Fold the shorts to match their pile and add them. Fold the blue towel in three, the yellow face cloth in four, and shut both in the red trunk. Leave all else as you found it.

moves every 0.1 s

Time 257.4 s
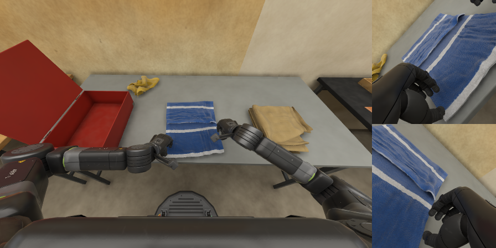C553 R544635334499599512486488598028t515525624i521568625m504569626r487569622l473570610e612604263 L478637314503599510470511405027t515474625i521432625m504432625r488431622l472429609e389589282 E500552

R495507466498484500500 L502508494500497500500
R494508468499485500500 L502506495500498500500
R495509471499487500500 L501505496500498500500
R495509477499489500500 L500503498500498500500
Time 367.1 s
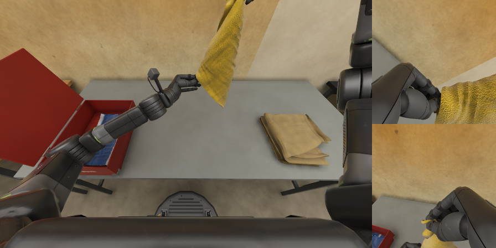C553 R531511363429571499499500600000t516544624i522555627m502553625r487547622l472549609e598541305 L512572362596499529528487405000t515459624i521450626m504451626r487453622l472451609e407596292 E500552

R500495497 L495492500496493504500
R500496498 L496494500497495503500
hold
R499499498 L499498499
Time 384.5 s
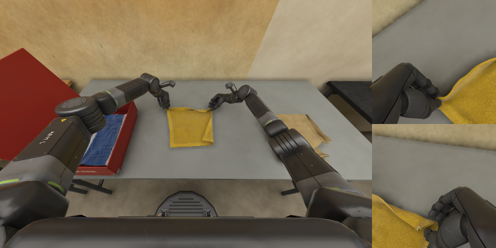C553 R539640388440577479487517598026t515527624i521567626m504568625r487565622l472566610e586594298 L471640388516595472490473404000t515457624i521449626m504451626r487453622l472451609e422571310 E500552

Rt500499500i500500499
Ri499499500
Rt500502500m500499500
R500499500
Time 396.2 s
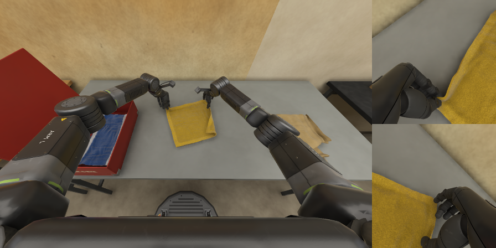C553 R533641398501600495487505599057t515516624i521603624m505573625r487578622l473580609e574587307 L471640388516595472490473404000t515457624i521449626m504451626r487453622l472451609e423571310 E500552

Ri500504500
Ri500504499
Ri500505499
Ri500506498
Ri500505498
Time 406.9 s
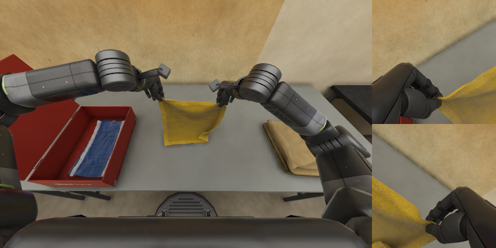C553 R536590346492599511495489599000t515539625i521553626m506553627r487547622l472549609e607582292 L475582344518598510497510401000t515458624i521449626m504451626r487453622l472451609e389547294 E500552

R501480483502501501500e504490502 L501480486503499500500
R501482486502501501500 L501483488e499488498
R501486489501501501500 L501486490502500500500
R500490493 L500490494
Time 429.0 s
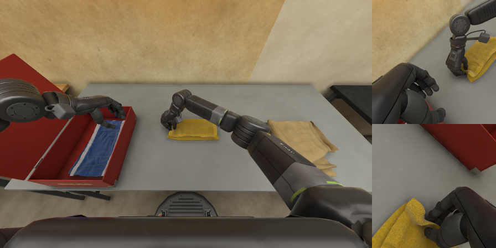C553 R480647353519598501402519499004t515532625i522551626m505552626r488548621l473549609e555589309 L436590321519598501460509409032t515477624i521430626m504430625r487430622l472428610e364551242 E500552

hold
Rt506542478m500486493
Ri497477488m500485493
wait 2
R503500499
R504495499
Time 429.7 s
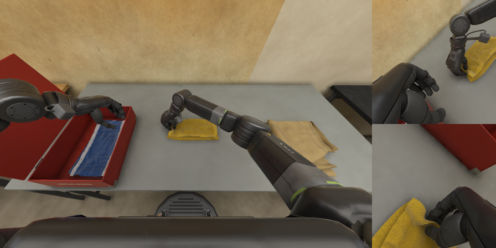C553 R480646353519598501402519499002t515535624i522551626m505553626r488548621l473549609e555588309 L436590321520598501460509409032t515477624i521430626m504430625r487430622l472428610e364551242 E500552

R505490499500500501500
R506485499500500502500
R506483499500501502500t506541478e510493503
R505482499500501502500e509492504
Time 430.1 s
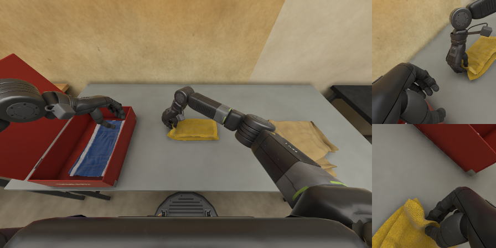C553 R482641353517599501401517500002t515535624i522551626m505553626r488548621l473549609e559587309 L436590321520598501460509409032t515477624i521430626m504430625r487430622l472428610e364551242 E500552

R506482500499500502500
R506483499499500502500i497476488
R505486500
R504489499500500501500m500484492
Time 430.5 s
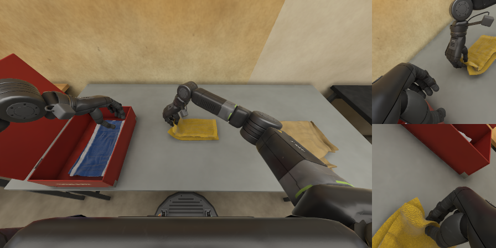C553 R483635353515599500401515500002t515535624i521551626m505553627r488548621l473549609e562585310 L436590321520598501460509409032t515477624i521430626m504430625r487430622l472428610e364551242 E500552

R502493499
Rt506542478i497476488m501484492
hold
Rt506542477i497475487m504485492
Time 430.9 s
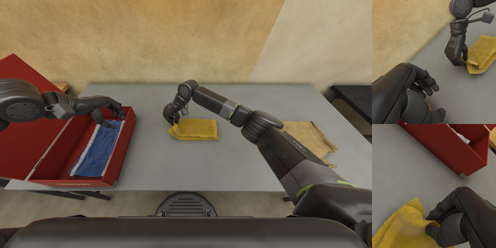C553 R484633353514599500401514499001t515536624i521552626m502551627r488548621l473549609e563584310 L436590321520598501460509409032t515477624i521430626m504430625r487430622l472428610e364551242 E500552

Ri497474487m503484492
Rt506542477
hold
hold
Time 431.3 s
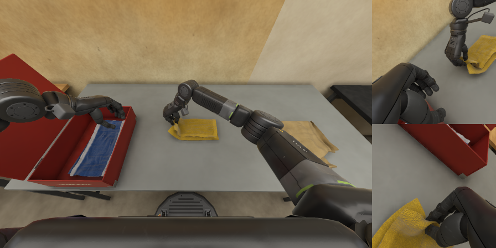C553 R484633353514599500401514500000t515536624i521551626m505552627r488548621l473549609e563584310 L436590321520598501460509409032t515477624i521430626m504430625r487430622l472428610e364551242 E500552

hold
hold
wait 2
R505494499500500502500
R509489499500500503500
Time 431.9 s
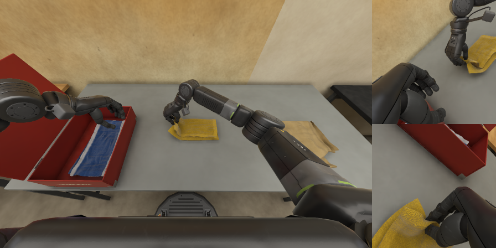C553 R485632353513599500401513500000t515536624i521551626m505552627r488548621l473549609e564584310 L436590321520598501460509409032t515477624i521430626m504430625r487430622l472428610e364551241 E500552

R514484500500500504500
R516482499500500505500
R519483499500500505500
R520486499500500505500
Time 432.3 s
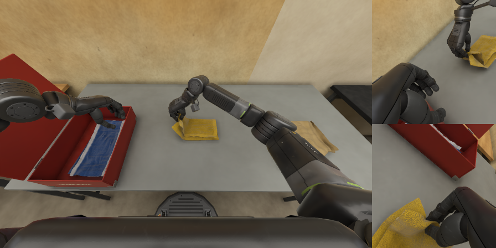C553 R490626353507600500400507500000t515536624i521551626m505552627r488548621l473549609e572584309 L436590321520598501460509409032t515477624i521430626m504430625r487430622l472428610e364551242 E500552

R520489499500500506500
R521492499500500506500
R523494499500500506500
R525494500500500507500
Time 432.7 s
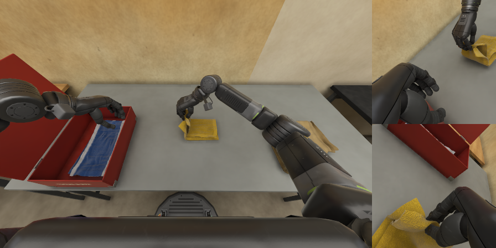C553 R499623353497600501400497500000t515536624i521551626m505552628r488548621l473549609e581586306 L436590321520598501460509409032t515477624i521430626m504430625r487430622l472428610e364551241 E500552

R525494499500500507500
R525496499500500507500m500483490
R524497499500500507500
R524499499499500507500
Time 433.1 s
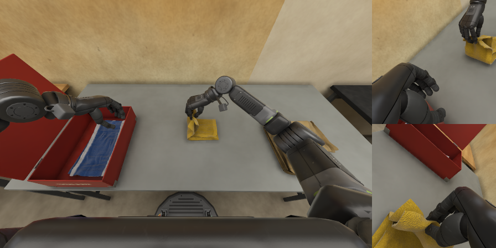C553 R509621353487599501401487500000t515536624i521551626m504552628r488548621l473549609e590588301 L436590321520598501460509409032t515477624i521430626m504430625r487430622l472428610e364551241 E500552

R523501499499499507500t506542477e517503488
R523505500500500507500
R523509500500500507500
R522511499500500507500
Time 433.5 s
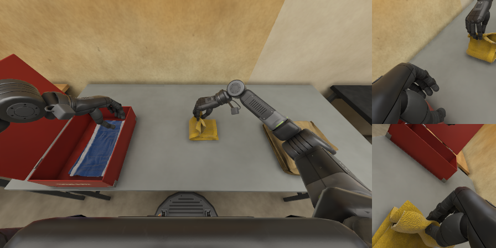C553 R518624353477597500403477499000t515536624i521551626m504552628r488548621l473549609e596591295 L436590321520598501460509409032t515477624i521430626m504430625r487430622l472428610e363551241 E500552

R520512499500500506500
R517512500500500505500
R514511500500500504500
R510508500500500504500
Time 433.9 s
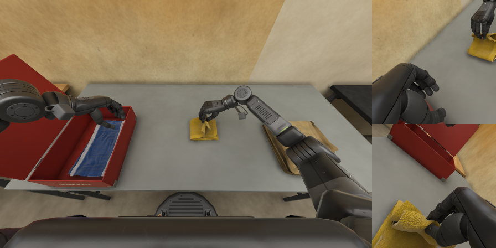C553 R524629353471596500404471500000t515537624i521551626m504552628r488548621l473549609e599594291 L436590321520598501460509409032t515477624i521430626m504430625r487430622l472428610e363551241 E500552

R506504499
hold
hold
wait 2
R503502500500500501500
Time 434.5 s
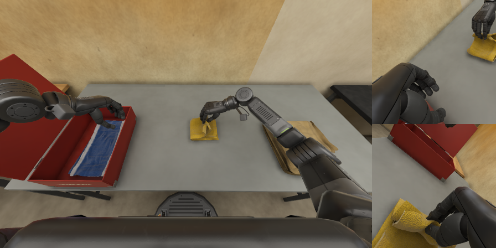C553 R525630353469595500405469499000t515537624i521551626m504552628r488548621l473549609e600595290 L436590321520598501460509409032t515477624i521430626m504430625r487430622l472428610e363551241 E500552

R506505500500500503500
R509508499500500504500
R511510499500500504500
R511510499500500505500
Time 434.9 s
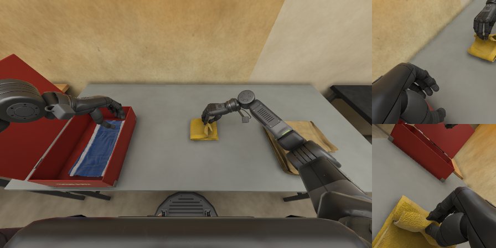C553 R527632353466594500406466499000t515537624i521551626m504552628r488548621l473549609e600597288 L436590321520598501460509409032t515477624i521430626m504430625r487430622l472428610e363551241 E500552

R511510499500500505500
R511511499500500505500
R511510500500500505500
R509508500
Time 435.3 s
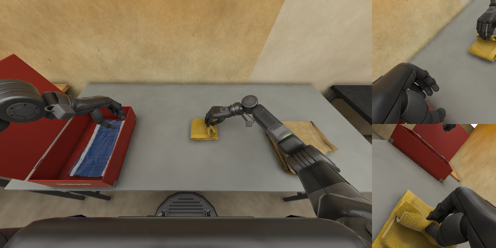C553 R532637353458591500409458499000t515537624i521552626m504552628r488548621l473549609e600599285 L436590321519598501460509409032t515477624i521430626m504430625r487430622l472428610e363551241 E500552

R507505500500500502500
R503502500
hold
hold
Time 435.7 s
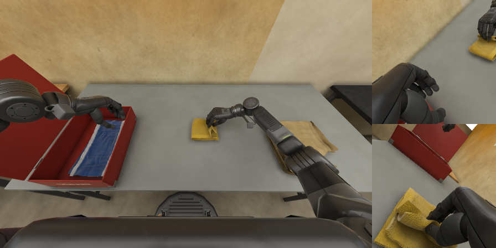C553 R533639353457590500410457499000t515537624i521552626m504552628r488548621l473549609e600600285 L436590321519598501460509409032t515477624i521430626m504430625r487430622l472428610e363551241 E500552

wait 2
R501499499t505537481i497478489m501486492r500502501l499502501
R502499499t502517493i499495497m500501496r499512502l498508502
Rt500491500i500515500m500517498r499523502l498519501
R502498500t500481500i499521499m500520498r500522499l500524500
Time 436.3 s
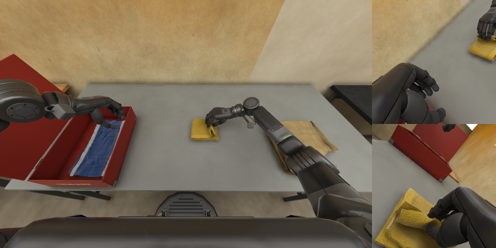C553 R534639353457590500410457499011t515535624i522560626m504563626r487564624l471562610e600600285 L436590321519598501460509409032t515477624i521430626m504430625r487430622l472428610e363551241 E500552

R503498500500500499500t501478501i499521498m500518498r501515499l501516499
R503498500t500486500i499513499m500510499r501508498l501509499
R502498499500500499500t500496500i500504500m500503500l501505499
R502498499i500499500
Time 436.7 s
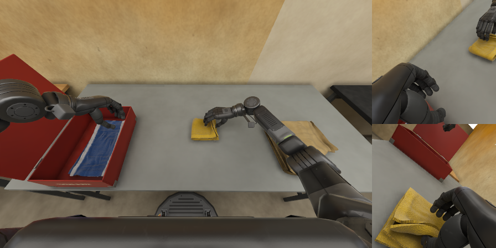C553 R535638353458591500409458499043t515517624i521577625m504576625r488575621l472577609e601600285 L436590321519598501460509409032t515477624i521430626m504430625r487430622l472428610e363551241 E500552

R502498500500500499500
R502498500i500499500
R502498500
R502498500
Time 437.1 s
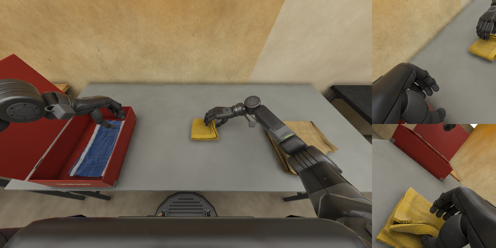C553 R535638353459591499409459499042t515518624i521575625m504575625r488576621l472578609e601599285 L436590321519598501460509409032t515477624i521430626m504430625r487430622l472428610e363551241 E500552

R502498500500500499500
hold
hold
hold
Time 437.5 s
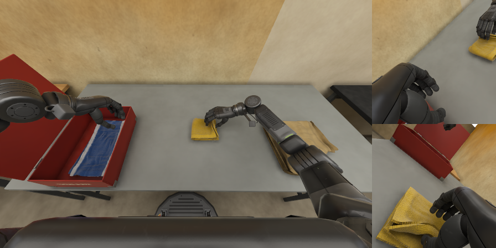C553 R536638353459591499409459499042t515518624i521575625m504575625r488576621l472578609e601599285 L436590321519598501460509409032t515477624i521430626m504430625r487430622l472428610e363551241 E500552

R504499499501500497500
R508499499501500494500
R512500500500500492500
R515501500499500490500e509489502
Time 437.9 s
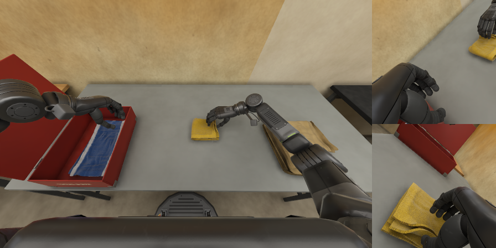C553 R539638353468595500405468499042t515518624i521575625m504575625r488576621l472578609e603597285 L436590321519598501460509409032t515477624i521430626m504430625r487430622l472428610e363551242 E500552

R518501499500500490500e511488501
R520500499500500491500
R522501499500500492500
R521500500500500493500
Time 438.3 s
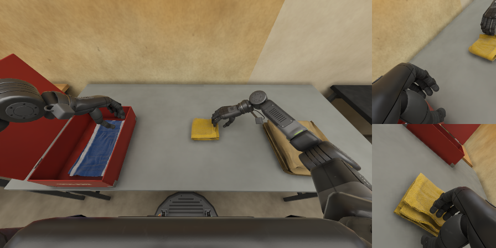C553 R548639353480598500402480499042t515518624i521575625m504575625r488576621l472578609e607592285 L436590321519598501460509409032t515477624i521430626m504430625r487430622l472428610e363551241 E500552

R516499500500500493500
R508496500500500494500
R501489500500500494500
R496481499500500495500
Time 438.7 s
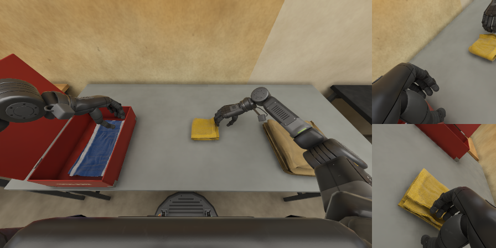C553 R551636353489599500401489499042t515518624i521575625m504575625r488576621l472578609e609590286 L436590321519598501460509409032t515477624i521430626m504430625r487430622l472428610e363551241 E500552

R493477499500500495500
R492478499500500496500
R491484500500500496500
R489490500500500497500
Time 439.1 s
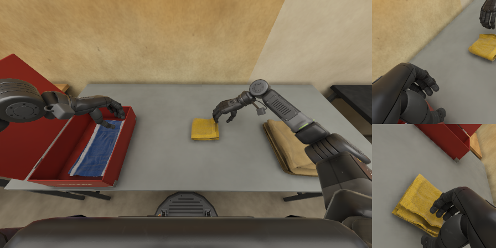C553 R548629353495600500400495499042t515518624i521575625m504575625r488576621l472578609e609586288 L436590321519598501460509409032t515477624i521430626m504430625r487430622l472428610e363551241 E500552

R487494500500500497500
R484495500500500497500
R481496499500500497500
R479497499500500497500
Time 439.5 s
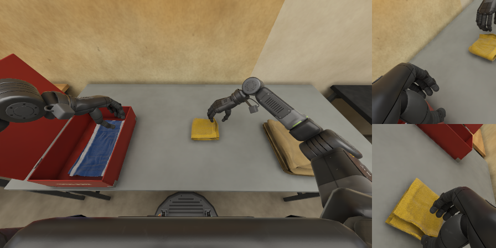C553 R541627353500600500400500500042t515518624i521575625m504575625r488576621l472578609e606586291 L436590321519598501460509409032t515477624i521430626m504430625r487430622l472428610e363551241 E500552

R478497500500500497500
R477497500500500497500
R477498499500500497500e488496511
R478498499500500497500
